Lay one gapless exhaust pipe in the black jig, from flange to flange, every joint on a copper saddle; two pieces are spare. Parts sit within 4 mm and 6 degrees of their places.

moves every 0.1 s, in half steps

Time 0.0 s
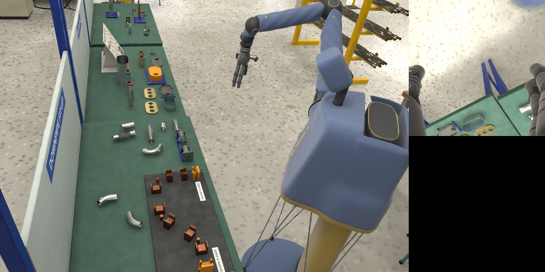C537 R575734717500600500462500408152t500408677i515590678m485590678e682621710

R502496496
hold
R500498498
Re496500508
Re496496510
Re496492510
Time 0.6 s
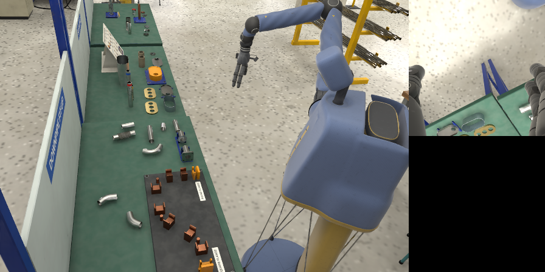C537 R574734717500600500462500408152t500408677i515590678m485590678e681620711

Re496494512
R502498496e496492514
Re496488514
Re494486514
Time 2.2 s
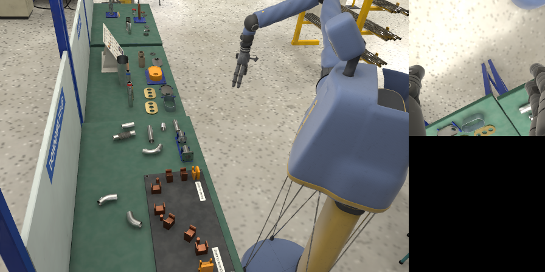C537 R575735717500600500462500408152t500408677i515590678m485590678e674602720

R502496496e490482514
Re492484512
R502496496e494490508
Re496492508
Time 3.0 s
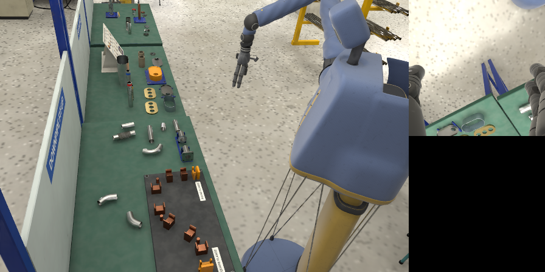C537 R575735717500600500462500408152t500408677i515590678m485590678e671596723

hold
hold
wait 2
B502500506
B505500516
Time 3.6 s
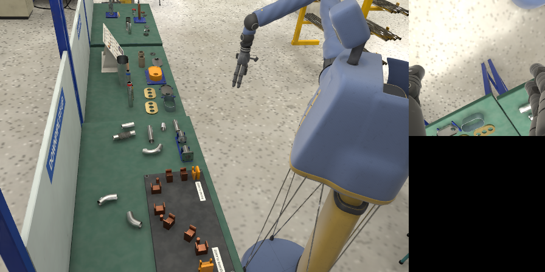C537 R574734716499600500463500407152t500408677i515590678m485590678e670596723

B509500529
B513500541
B516500552
B519500561
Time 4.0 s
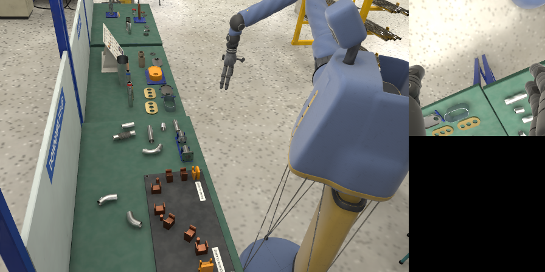C537 R549735707500600500473500404152t500408677i515590678m485590678e643596724

B521500569
R504494496 B523500575
B524500578
B525500579
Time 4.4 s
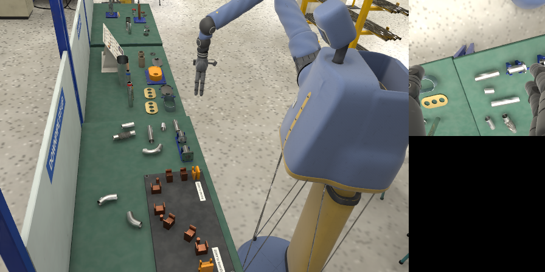C537 R506734683500600500494500400152t500408677i515590678m485590678e595596719

B524501578
B523501575
B521500569
B519500562
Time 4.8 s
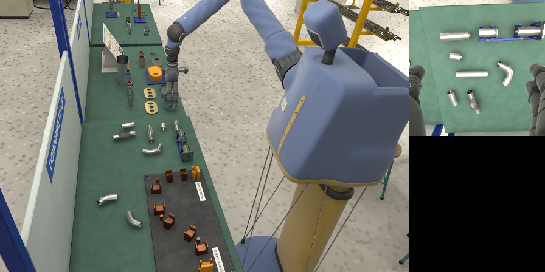C537 R469734648500600500516500401152t500408677i515590678m485590678e548595704

B516500552
B513500541
B509500529
B505500516
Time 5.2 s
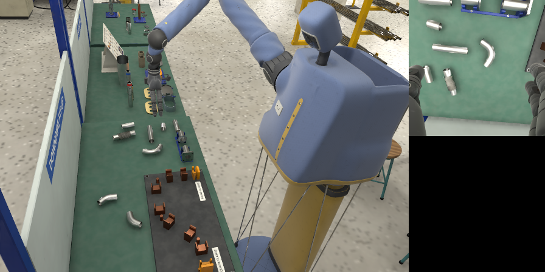C537 R451734625500600500528500404152t500408677i515590678m485590678e523596690

hold
hold
hold
hold
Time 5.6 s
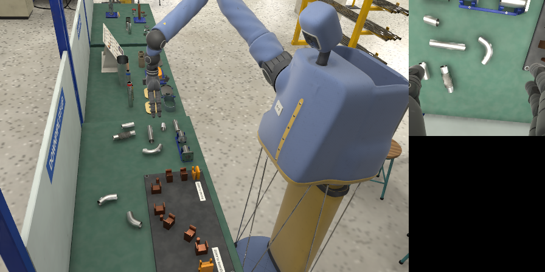C537 R450734624500600500529500404152t500408677i515590678m485590678e521596689

hold
hold
hold
hold
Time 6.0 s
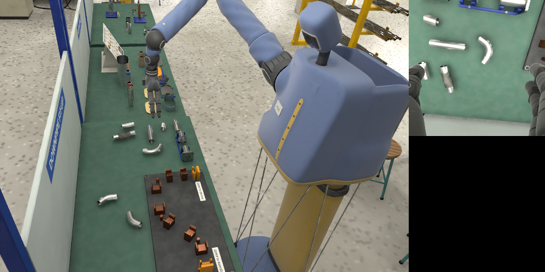C537 R450734623500600500529500404152t500408677i515590678m485590678e520596689

R518506506500502500500t500504500i500496500m500496500
R534520513498508500500t500512500i500488500m500488500
R551532523490524498500t500512500i500489500m500489500
R561540530486542498500t500510499i500490499m500490499
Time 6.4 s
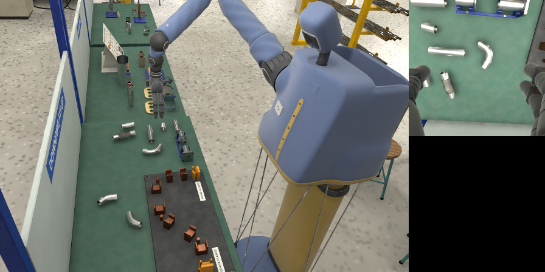C537 R455738626500600497521497402138t500419677i515579679m485579679e526602696

R571548534490558498500t500507499i500490499m500490499
R579554534498570498500t500506500i500489500m500489500
R585558534506578498500t500506500i500488500m500488500
R593564535512584496500t500507500i500488500m500488500e541544533
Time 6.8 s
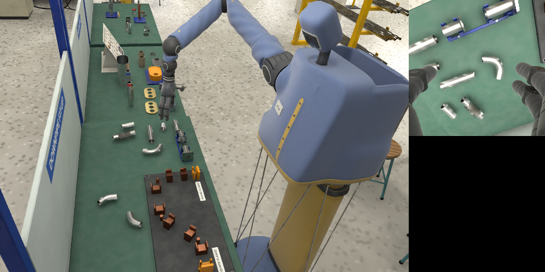C537 R471750635498600494473493404116t500427677i515566678m485566678e540623713

R583556534510576496500t500507500i500488500m500488500e532496515
R555534525502550502500t500508500i500488500m500488500e536476509
R530518513494526506500t500508500i500488500m500488500e540472509
R522510509492518506500t500509500i500488500m500488500e534462503
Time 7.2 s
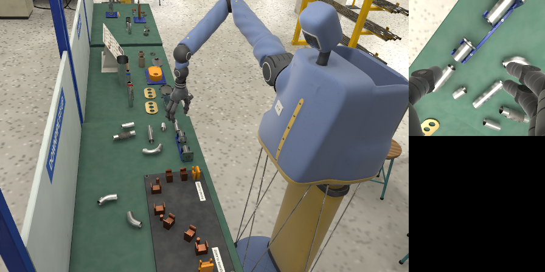C537 R483760640496600496438494422092t500437677i515551678m485551678e548620715

R522510507490516506500t500509500i500488500m500488500e530452497
R522512507490516508500t500510500i500488500m500488500e528450493
R520510507490516510500t500510500i500489500m500489500e528450491
R520510507490516508500t500511500i500495500m500495500e524454491
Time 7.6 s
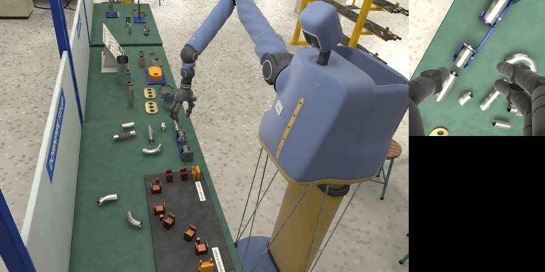C537 R487762642490599491430487430069t500447677i515539678m485539678e553610714

R522510507490518510500t500512500i500496500m500496500e522456489
R526516509486522516500t500512500e528454489
R530522511481526525500t500501500i500497500m500497500e546466499
R534524513479528531500t500507499i500493499m500493499
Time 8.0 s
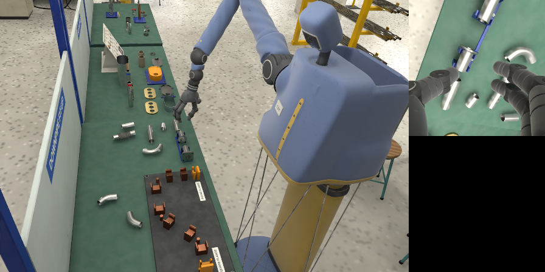C537 R491767644476596484422471445050t500461677i515533678m485533678e559601712

R536524513479528533500t500502500i500499500m500499500
R532526511483528534500t500509498i500496499m500496499
R530530509485530534500t500502500i500503500m500503500
R528532509485530532500
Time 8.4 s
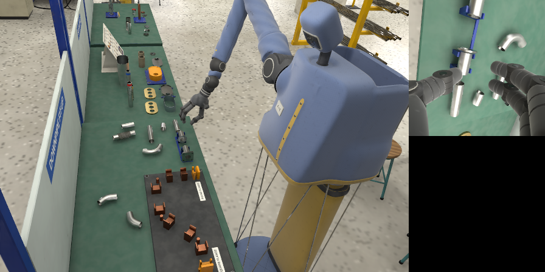C537 R497773647451585479422447466040t500467676i515530677m485530677e568606717

R530540511489528528500
R532552511495526522500
R526552507498518514500
R516544504
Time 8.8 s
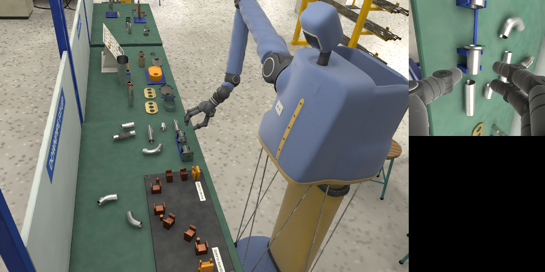C537 R503782650436575485427434483044t500466676i515533678m485533678e566624722

R508526500
R504510496
hold
hold
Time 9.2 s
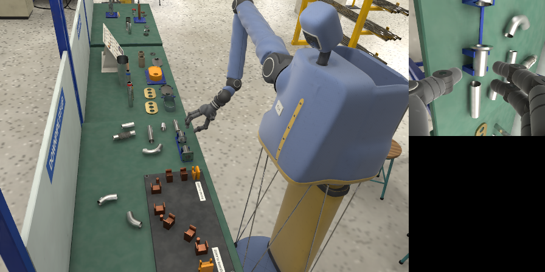C537 R503786650435575485427433483044t500466676i515533678m485533678e565629723

hold
hold
hold
R502496496
R502494496
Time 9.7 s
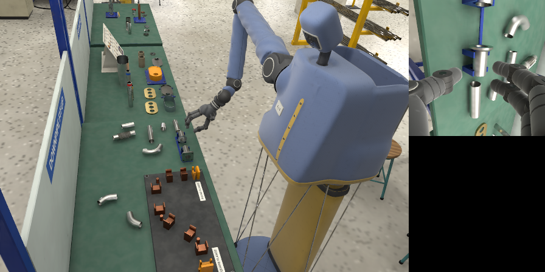C537 R503786650435575485427433483044t500466676i515533678m485533678e565629723

hold
hold
R500500498
R488510496
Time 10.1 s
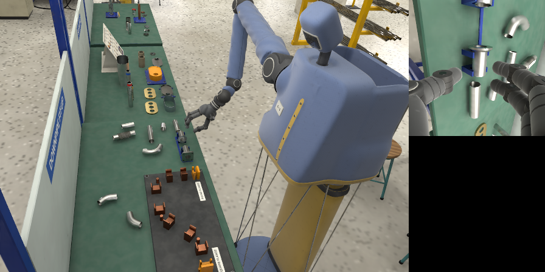C537 R503786650435575485427433483044t500466676i515533678m485533678e565629723

R474522495
R462534493500498502500
R456542491
R464538491
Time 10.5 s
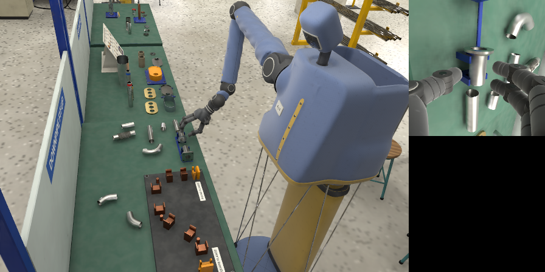C537 R494794648435574484428433483044t500466676i515533678m485533678e562638724

R474528491
R482518494500500500500
R488514494
R494506496
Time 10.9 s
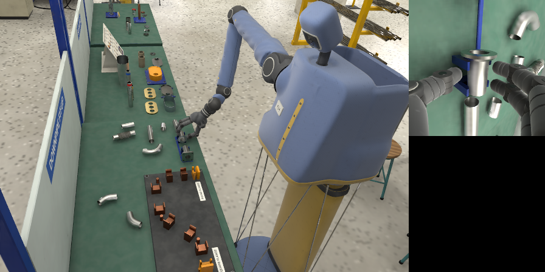C537 R490798647435574484428433483044t500466676i515533678m485533678e561644724

hold
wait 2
Rt500508500i500493500m500493500
Rt500511500i500489500m500489500
Rt500511500i500489500m500489500
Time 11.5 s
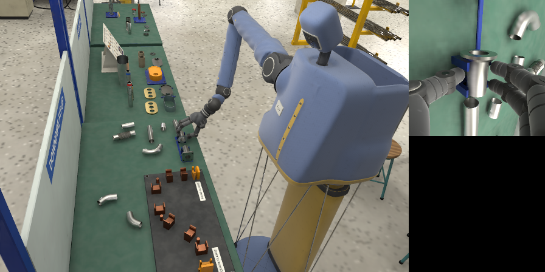C537 R490799647435574484428433483033t500472676i515527678m485527678e560644724

Rt500502500i500499500m500499500
Rt500508497i500495498m500495498
Rt500516493i500488495m500489495
Rt500519492i500485495m500485495
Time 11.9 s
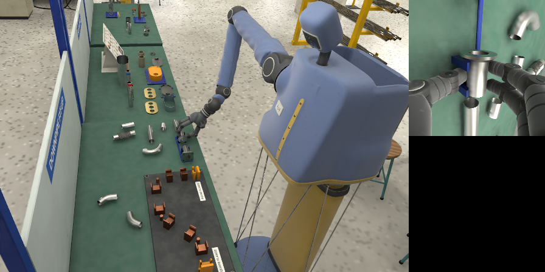C537 R490799647435574484428433483027t500475676i515525677m485525677e560644724

hold
Rt500520492i500485495m500485495
hold
Rm500485496
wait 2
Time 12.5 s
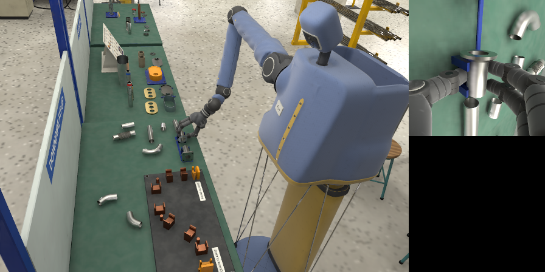C537 R490799647435574484428433483026t500476676i515524677m485524677e560644724

R502482498
R502466498
R504446498
R506430492500496500500
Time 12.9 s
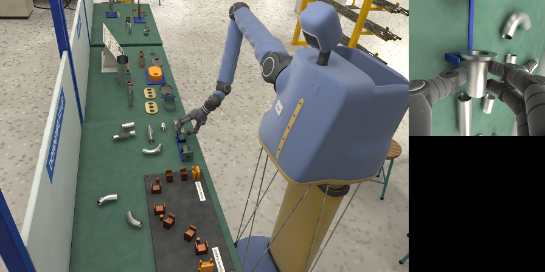C537 R490793647435574484428433483026t500476676i515524677m485524677e562639724

R507418470500482500500
R510416444500466500500
R514434416498446500500
R515458394498430500500
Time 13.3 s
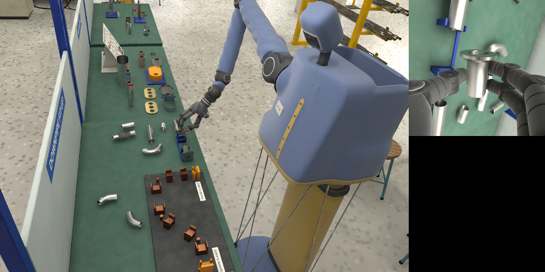C537 R492776633442574466436433462026t500476676i515524677m485524677e566624722

R517480382498422500500
R517492380498422500500
R517496378498422498500
R517496376498422498500
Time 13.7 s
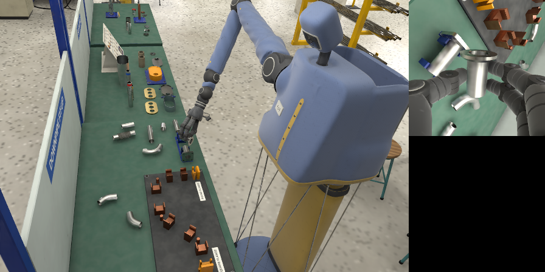C537 R496775607469574441465433434026t500476676i515524677m485524677e563629722

R515498382498426498500
R513500390500430500500
R513500400500438500500
R512502410500446498500
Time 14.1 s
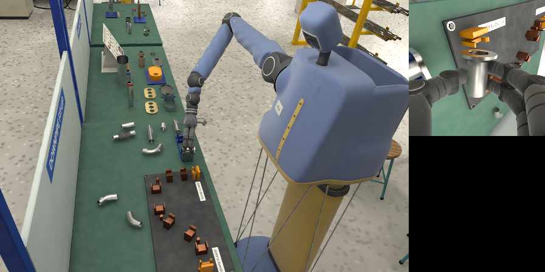C537 R499776585499574433499433426026t500476676i515524677m485524677e553653722

R510504416500450498500
R508508422500462500500
R508512428500476500500e451598467
R511516446500488500500e465566473
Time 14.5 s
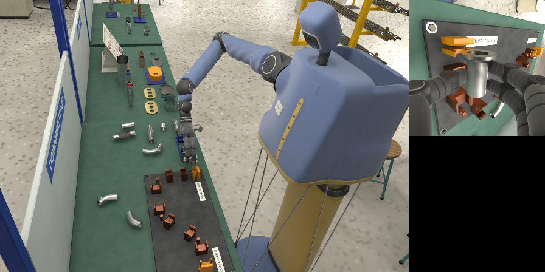C537 R501778570515574435516433428026t500476676i515524677m485524677e542679716

R507518468
R506514486
hold
hold
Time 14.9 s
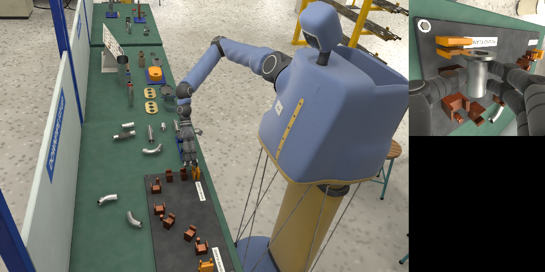C537 R502781567516574435517433428026t500476676i515524677m485524677e539685714

hold
R504512496
R506528496
R506536498
R504532500
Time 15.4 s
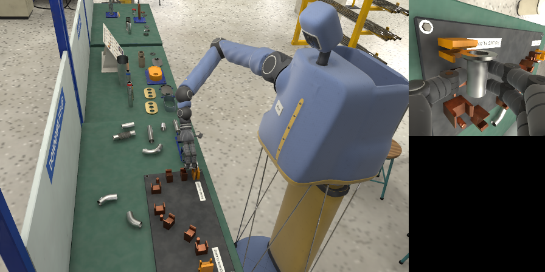C537 R502786567516574435517433428026t500476676i515524677m485524677e539688713

R502528498
R502524498
R502520498
R502516500
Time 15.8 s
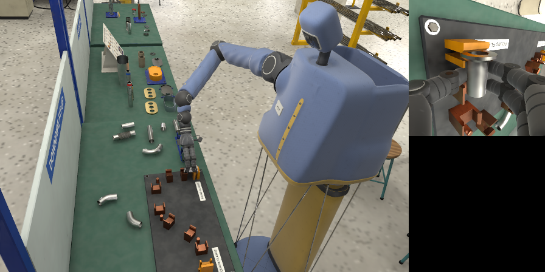C537 R502792567516574435517433428026t500476676i515524677m485524677e539692712

R502508500
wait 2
Rt500515495i500489497m500488497
Rt500505498i500496499m500496499
R502496500t500499500i500501500m500501500
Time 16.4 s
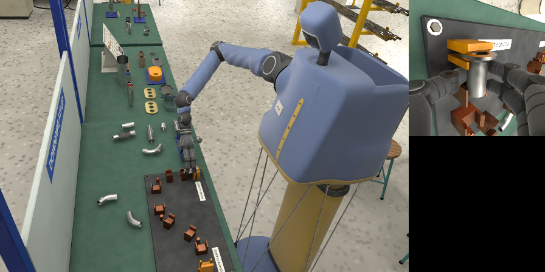C537 R502793567516574435517433428028t500475676i515525677m485525678e539692712

Rt500498500i500502500m500502500
R502494502t500497500i500503500m500503500
R502492502t500497500i500504500m500504500
R500486508t500493500i500507500m500506500
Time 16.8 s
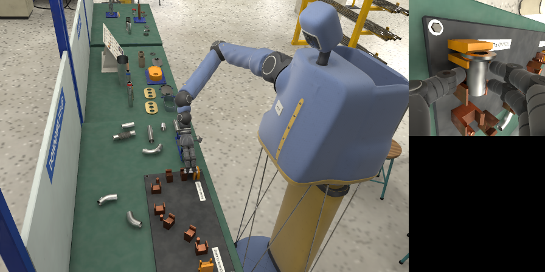C537 R502792568516574435517433428036t500471676i515529677m485529678e539691712

R498480514i500505500
R497466522m500504500
R493452528t500498500
R485432532502500500500i500501500
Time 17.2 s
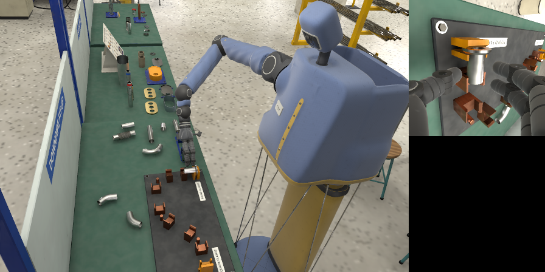C537 R500785573515574435517433427045t500465676i515533678m485533678e541684715

R475420535506498502500
R447436553510496504500
R422464576516494504500
R408484589520492503500
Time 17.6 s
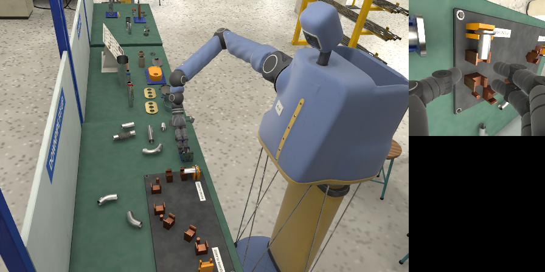C537 R488774587515580442520440423046t500465676i515533678m485534678e542675717

R404494591522492505500
R404498591522492507500
R406498589524492507500
R406496591524494507500
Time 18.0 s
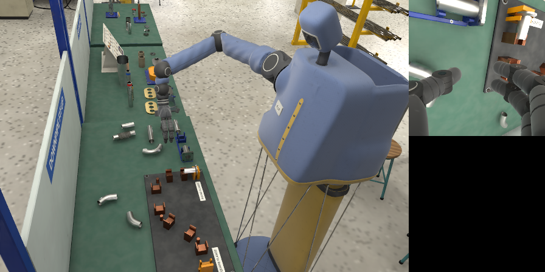C537 R468773607514588455527453416046t500465676i515533678m485534678e537677714

R406496589524494507500
R406498591524492507500e457522473
R408498587524492509500
R424496572520494507500
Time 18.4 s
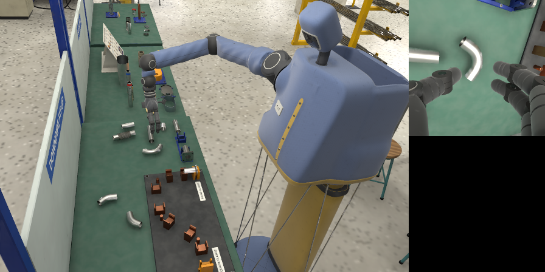C537 R448773626511595469533467411046t500465676i515533678m485534678e530681710

R445498556516496506500e465496481
R453498545514496506500e472480487
R453496545514496506500e472476487
R451498547514496506500e470476485
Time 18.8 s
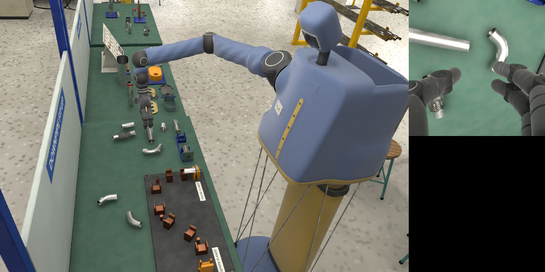C537 R437773636509597478536476410046t500465676i515533678m485534678e524678707

R447498551514496508500e470474485
R443496554514496508500e470480483
R434498564516494508500e461480477
R420500578520494509500e455484471
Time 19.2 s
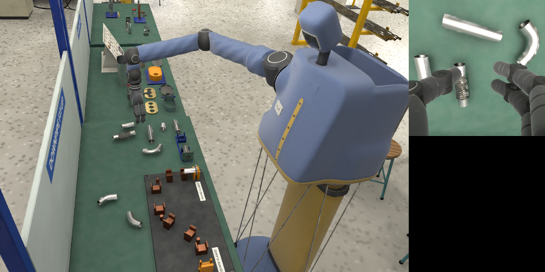C537 R424773650506599488541487410046t500465676i515534678m485534678e517673703

R412506586520494509500e455494467
R416516584518494510500e455506465
R432530570514496508500e459508467
R451540549510498506500e465504471
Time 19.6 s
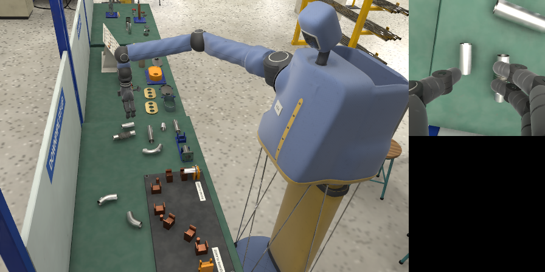C537 R407778667502600498544498410046t500465676i515534678m485534678e509672697

R471542529e473508477
R488534512
R498522504
hold
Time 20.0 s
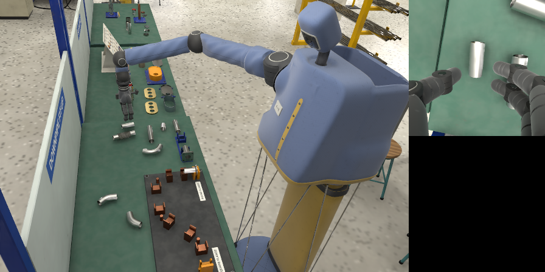C537 R404785670501600500544500410046t500465676i515534678m485534678e506673694

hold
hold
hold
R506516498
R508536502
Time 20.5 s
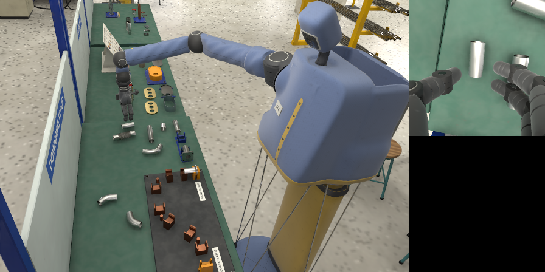C537 R404786669500600500544500410046t500465676i515534678m485534678e506674694

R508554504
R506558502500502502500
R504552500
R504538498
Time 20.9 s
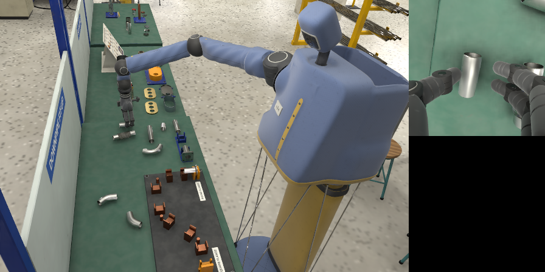C537 R405798670500600500543500410046t500465676i515534678m485534678e506678693

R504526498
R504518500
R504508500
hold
